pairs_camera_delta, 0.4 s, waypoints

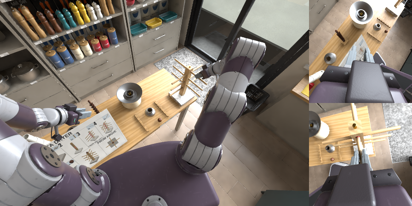R 282 -178 873, -36 5 93, 79 -51 33, 11. L -334 46 652, 27 -4 96, 89 39 -23, 26. Base. Camera 965, 0 -53 -85

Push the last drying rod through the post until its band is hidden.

R: position x=-5 y=-7 z=+3 rotation rx=+0.3 ry=-0.3 rz=-0.4 grip=-2 | L: position x=+0 y=+0 z=+0 rotation rx=+0.1 ry=+0.0 rz=-0.2 | base forward=+0 left=+0 turn_left=+0.0
